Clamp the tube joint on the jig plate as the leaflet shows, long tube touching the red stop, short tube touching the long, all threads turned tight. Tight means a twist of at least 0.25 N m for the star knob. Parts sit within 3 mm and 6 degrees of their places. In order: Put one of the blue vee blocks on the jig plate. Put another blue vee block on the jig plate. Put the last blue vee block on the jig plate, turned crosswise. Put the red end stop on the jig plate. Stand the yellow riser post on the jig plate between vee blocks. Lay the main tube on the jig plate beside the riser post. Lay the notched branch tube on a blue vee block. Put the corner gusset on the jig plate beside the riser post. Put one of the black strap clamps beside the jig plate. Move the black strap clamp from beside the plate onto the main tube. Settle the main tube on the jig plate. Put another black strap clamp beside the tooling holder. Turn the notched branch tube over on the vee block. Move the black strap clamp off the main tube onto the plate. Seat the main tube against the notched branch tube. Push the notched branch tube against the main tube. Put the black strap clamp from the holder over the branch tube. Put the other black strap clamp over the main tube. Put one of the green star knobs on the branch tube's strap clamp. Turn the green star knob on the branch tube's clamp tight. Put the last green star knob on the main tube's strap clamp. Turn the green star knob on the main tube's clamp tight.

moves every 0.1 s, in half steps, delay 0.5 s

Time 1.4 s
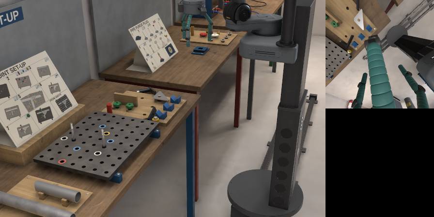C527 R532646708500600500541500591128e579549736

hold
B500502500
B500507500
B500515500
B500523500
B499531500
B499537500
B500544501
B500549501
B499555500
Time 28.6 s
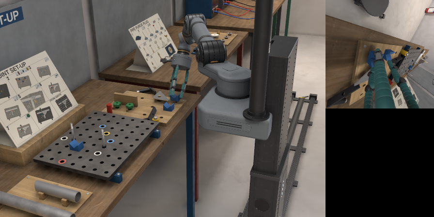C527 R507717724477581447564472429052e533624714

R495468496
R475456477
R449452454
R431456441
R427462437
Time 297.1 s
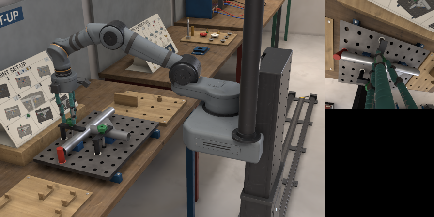C527 R398697623500600499457501590037e453606611

R497500499502610499500
R497500499500610500500e498502501
R497500499500610500500
R497500499500610500500
R497500499500610500500
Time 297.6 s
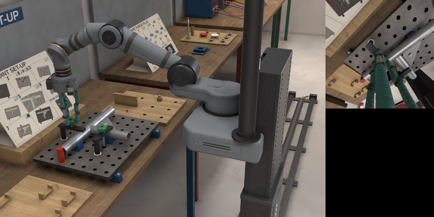C527 R398697623500600499554500584037e453604610

R497500499502610499500
R497500499502610499500
R497500499500610500500
R497500499500610500500
R497500499502610499500
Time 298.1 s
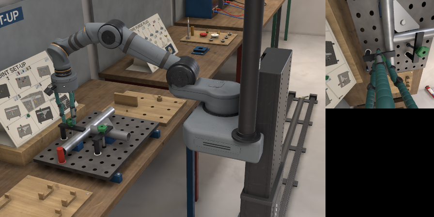C527 R398697623500600499600500497037e452604609

R497500499502610499500
R497500499500610500500
R497500499502602499500
R499500498502564499500
hold
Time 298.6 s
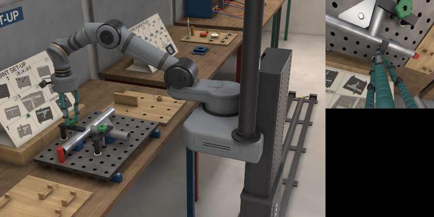C527 R398697623500600499550499413037e452604607

hold
hold
R499500498500500500510
hold
hold
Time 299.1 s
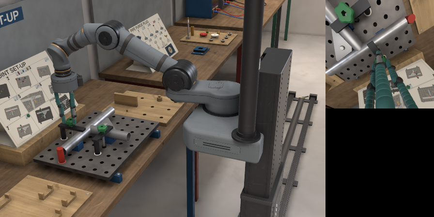C527 R398697623500600500473500404037e451604605

hold
R501500502500474500500
R501500502500432500500
R501500502500402500500
R500500500500392500500
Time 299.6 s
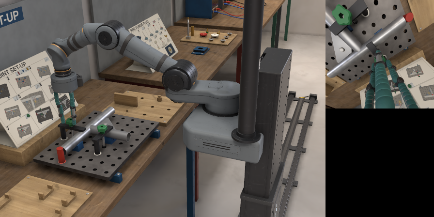C527 R398697622500600499472499404048e451604605

R500500500500388500500
R500500500500390500500
R500500500500390500500
R500500500499390498500
R500500500499390498500
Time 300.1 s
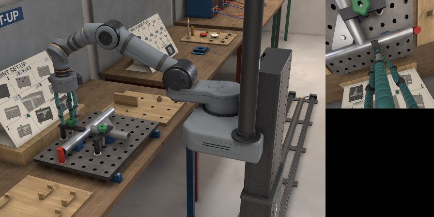C527 R398697623500600500525500403048e452604607

R498500501498390501500
R501500502498390501500
R500500500498390501500
R500500500500390500500
R500500500500392500500
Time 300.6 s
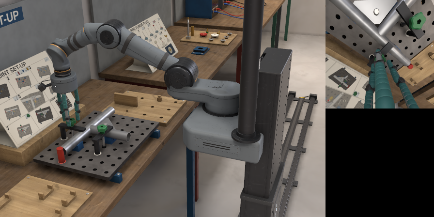C527 R398697622501600500596499471048e452604608

R500500500499390498500
R500500500499390498500
R500500500498390501500
R500500500498390501500
R501500502500392500500
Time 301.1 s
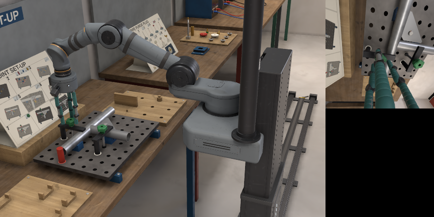C527 R398697623500600500574500567048e453605610

R500502500500392500500
R500502500499390498500
R499500498499390498500
R500500500500390500500
R500500500500390500500
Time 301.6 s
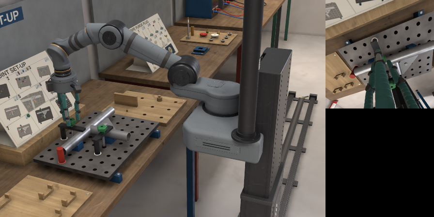C527 R398697623500600500482500598048e453605611

R500498500500390500500
R500500500500390500500
R500500500500392500500
R500500500500392500500
R500500500500414500500
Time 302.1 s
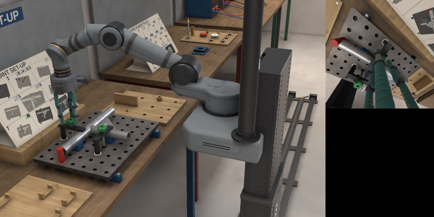C527 R398697623500600500406500535048e453607612

R500500500500458500500
hold
R500500500500500500500
R500500500500500500480
hold
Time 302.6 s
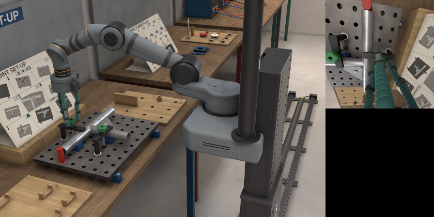C527 R398697623500600500420500441048e454607612

hold
hold
hold
hold
hold
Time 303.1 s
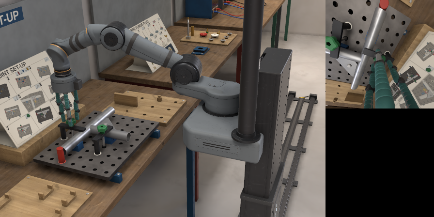C527 R398697623500600500427500432044e454607612

hold
R497500499500524500500
R497500499500568500500e502508504
R497500499500600500500
R497500499500610500500
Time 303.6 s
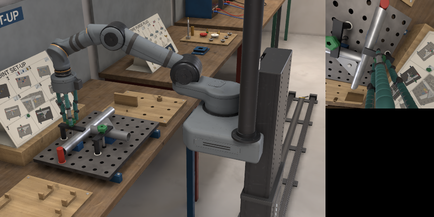C527 R398697623500600500426500432037e454607612

R497500499500612500500
R497500499500612500500
R497500499500610500500
R497500499500610500500
R497500499500612500500
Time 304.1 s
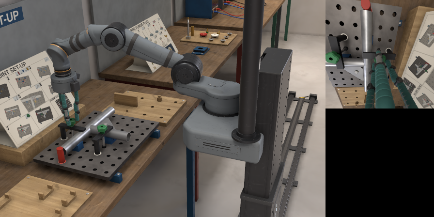C527 R398697623501600500402500478037e454608612

R497500499502610499500
R497500499502612499500
R497500499502612499500
R497500499502610499500
R497500499502610499500
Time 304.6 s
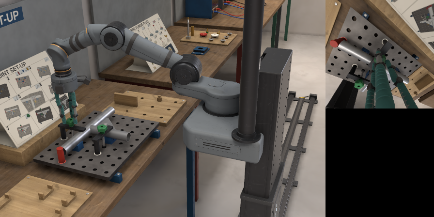C527 R398697623500600499431501572037e454607612

R497500499502612499500
R497500499502612499500
R497500499502610499500
R497500499502610499500
R497500499502612499500
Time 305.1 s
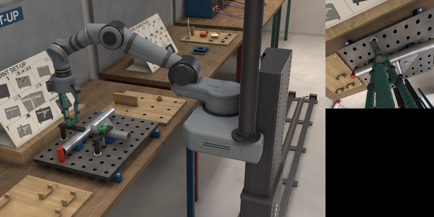C527 R398697623500600499525501597037e453606611

R497500499502612499500
R497500499502610499500
R497500499502610499500
R497500499502612499500
R497500499502612499500
